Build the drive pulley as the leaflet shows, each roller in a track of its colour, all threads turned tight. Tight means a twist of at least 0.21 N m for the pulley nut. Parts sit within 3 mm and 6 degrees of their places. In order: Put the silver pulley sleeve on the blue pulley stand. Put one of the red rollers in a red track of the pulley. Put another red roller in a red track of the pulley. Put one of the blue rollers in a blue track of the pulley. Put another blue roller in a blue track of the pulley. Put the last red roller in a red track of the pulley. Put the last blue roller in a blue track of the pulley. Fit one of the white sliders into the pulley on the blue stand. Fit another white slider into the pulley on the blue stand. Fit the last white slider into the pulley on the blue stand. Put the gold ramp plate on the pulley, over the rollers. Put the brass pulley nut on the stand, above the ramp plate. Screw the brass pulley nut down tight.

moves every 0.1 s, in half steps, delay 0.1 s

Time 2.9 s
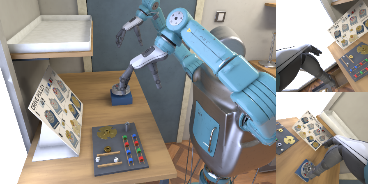C529 R492579516500600500403500475096t515488623i521606624m504606625e544580567 L506579399500600500597500525096t515512623i521394624m504394625e570559351

hold
B500497497
B500487488
B500475476
B499463464
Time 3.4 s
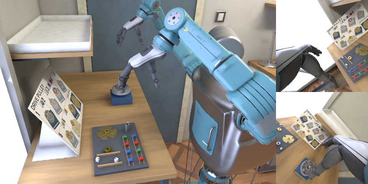C529 R493578522500600500403500477096t515488623i521606624m504606625e545580570 L504579404500600501597500523096t515512623i521394624m504394625e568559354

B498453455
B498446448
B498441442
B497438440
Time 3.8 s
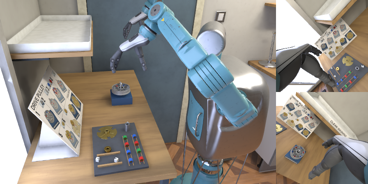C529 R498579555500600500401500489096t515488623i521606624m504606625e558580598 L495579437500600500599500511096t515512623i521394624m504394625e551559381

B497438440
B497441442
B497447447
B498454455
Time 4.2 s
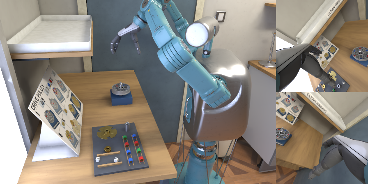C529 R517579608500600500401500510096t515488623i521606624m504606625e581580634 L489579494500600500600500490096t515512623i521394624m504394625e534559421

B499463464
B500474474
B500486485
hold
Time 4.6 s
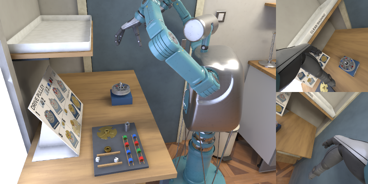C529 R529579631500600499402500520096t515488623i521606624m504606625e598580653 L490579520500600500598500481096t515512623i521394624m504394625e527559448

hold
hold
hold
hold
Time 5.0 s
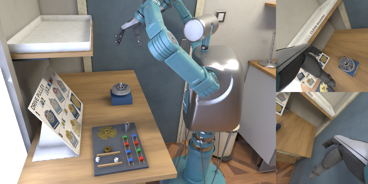C529 R530579632500600500402500520096t515488623i521606624m504606625e600580654 L490579521500600500598500480096t515512623i521394624m504394625e527559449

hold
hold
E506499
E525494
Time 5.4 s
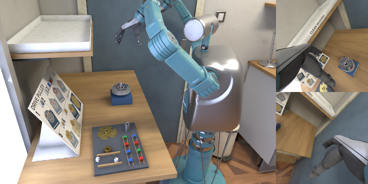C529 R530579632500600500402500520096t515488623i521606624m504606625e600580654 L490579521500600500598500480096t515512623i521394624m504394625e527559449

E555487
E587479
E616473
E636468
